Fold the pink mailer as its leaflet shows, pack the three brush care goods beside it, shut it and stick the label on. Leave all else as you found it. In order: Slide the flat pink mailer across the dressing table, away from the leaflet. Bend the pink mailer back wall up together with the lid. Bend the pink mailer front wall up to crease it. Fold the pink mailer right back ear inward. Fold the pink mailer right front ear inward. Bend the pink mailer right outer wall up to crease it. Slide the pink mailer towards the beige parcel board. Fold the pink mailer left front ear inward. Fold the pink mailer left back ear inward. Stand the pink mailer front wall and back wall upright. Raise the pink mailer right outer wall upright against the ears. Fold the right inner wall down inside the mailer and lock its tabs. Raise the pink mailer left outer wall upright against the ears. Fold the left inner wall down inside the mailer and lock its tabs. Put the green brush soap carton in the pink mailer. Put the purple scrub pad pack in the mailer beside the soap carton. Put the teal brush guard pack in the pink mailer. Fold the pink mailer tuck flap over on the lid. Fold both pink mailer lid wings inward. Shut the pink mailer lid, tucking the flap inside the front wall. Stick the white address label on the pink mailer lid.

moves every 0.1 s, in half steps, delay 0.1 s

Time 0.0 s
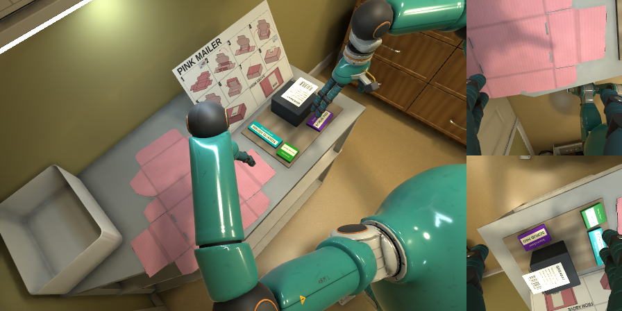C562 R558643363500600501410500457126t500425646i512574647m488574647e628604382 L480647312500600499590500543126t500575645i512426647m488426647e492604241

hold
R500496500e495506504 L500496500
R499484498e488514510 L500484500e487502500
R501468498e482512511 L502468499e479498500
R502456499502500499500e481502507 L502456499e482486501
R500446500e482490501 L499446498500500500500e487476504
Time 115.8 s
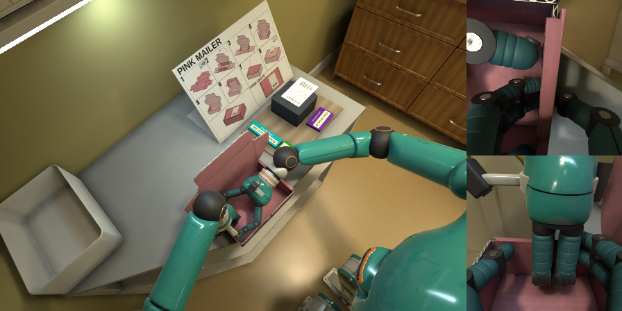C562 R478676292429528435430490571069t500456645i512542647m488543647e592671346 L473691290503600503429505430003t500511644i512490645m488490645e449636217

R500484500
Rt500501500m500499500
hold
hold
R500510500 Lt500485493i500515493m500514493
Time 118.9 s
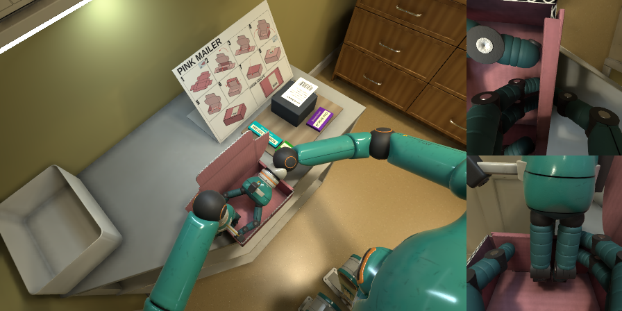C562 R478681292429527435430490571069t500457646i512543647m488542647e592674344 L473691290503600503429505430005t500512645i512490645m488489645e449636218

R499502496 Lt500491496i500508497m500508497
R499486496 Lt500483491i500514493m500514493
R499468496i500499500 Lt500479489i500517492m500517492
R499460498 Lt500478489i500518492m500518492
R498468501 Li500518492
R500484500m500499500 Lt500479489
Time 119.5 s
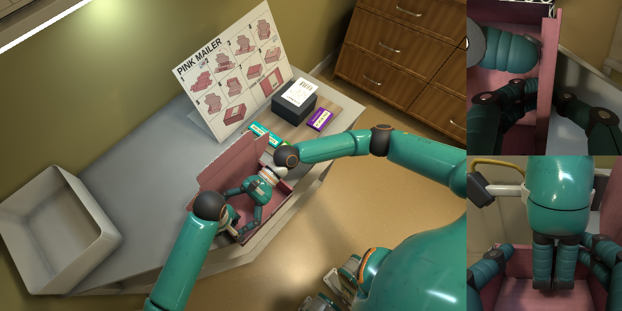C562 R478675291429528435430489571070t500456645i512542647m488544647e591671346 L473691290503600503429505430003t500510644i512490645m488490645e449636217

Rt500501500 Li500518491
hold
hold
R491502497500502500500 Lt500482491i500516492m500515493
R484504491500504500500 Lt500483492i500515493m500514493
R487510492 Lt500485493i500514494m500513494
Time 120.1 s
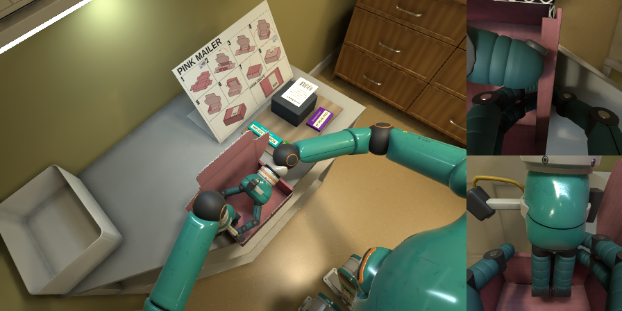C562 R476674290428527436431489572069t500457645i512542647m488543647e590671345 L473691290503600503429505430003t500511644i512490645m488490645e449636218

R496516498500502500500 Li500513494
R500518500 Lt500486494m500512495
R500516500 Li500512495
R501520502 Lt500487494m500511495
R501524502m500499500
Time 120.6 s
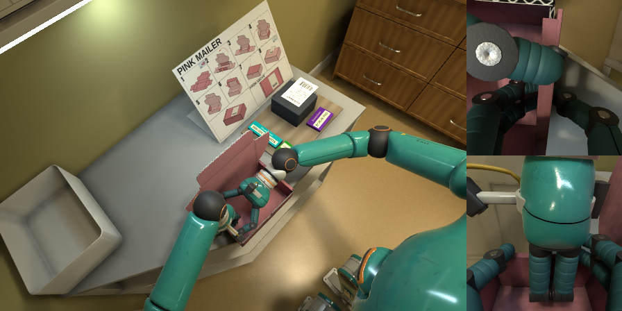C562 R475676290427526437432488573069t500457645i512542647m488543647e590673344 L473691290503600503429505430004t500511645i512490645m488490645e449636218

R501526502 Lt500486494
R501528502
Rt500499500
hold
hold
R505506504t500490501i500508500m500507501 Lt500481490i500516492m500515493
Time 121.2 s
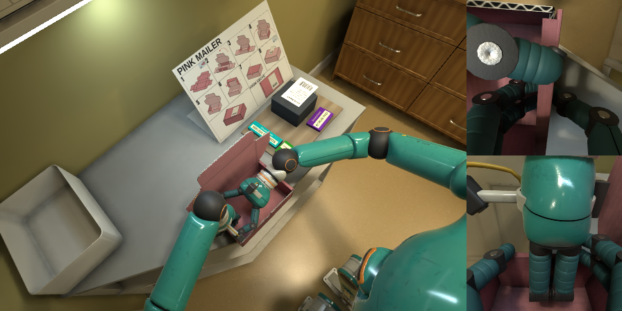C562 R475676290427525436432488573069t500457645i512542647m488543646e590673344 L473691290503600503429505430004t500511645i512490645m488490645e449636218

R512484511t500479500i500517500m500518500e507478522 Lt500480489i500517491m500516492
R528470524501500494500t500475499i500518500m500523499 Lt500479489i500518491m500517492
R548462540504500495500t500483499m500516499
R574470561505500497500t500497499m500505499 L500498500
R593474578507500496500t500503500 L500494500
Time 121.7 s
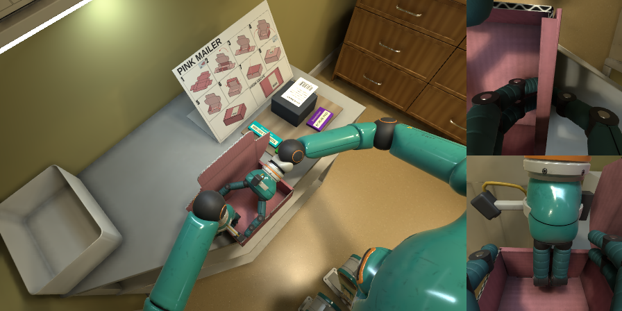C562 R484670297428530437432489573111t500433645i512560647m488563647e600667352 L473691290503600503429505430003t500510644i512490645m488490645e449636217

R599474580512492497500t500504500m500498500 L497492507
R593472578521482496500t500502500 L490496514
R584468576535466496500 L484500520
R579464575547450495500 L482500524
R576462570552444494500e491416530 L480500528
